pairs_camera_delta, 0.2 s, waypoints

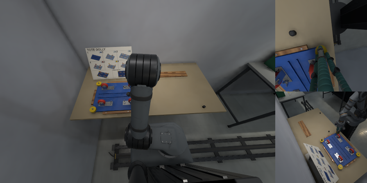R 26 118 745, 0 56 83, 55 69 -47, 31. Base. Camera 731, 0 -56 -83

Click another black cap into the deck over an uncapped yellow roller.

position x=+0 y=-8 z=-12 rotation rx=-0.1 ry=+0.0 rz=+0.0
